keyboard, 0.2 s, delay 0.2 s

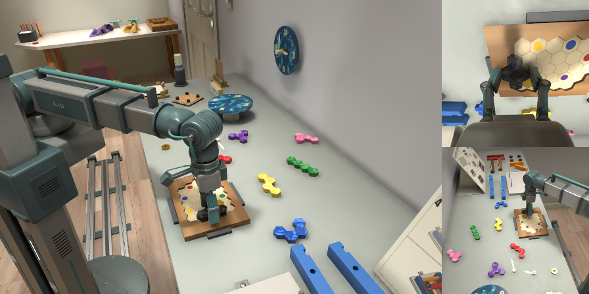R -57 544 609, 0 100 0, -32 0 95, 56. Base. Camera 1497, -3 51 86, 100 5 0

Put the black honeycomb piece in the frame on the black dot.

> x10
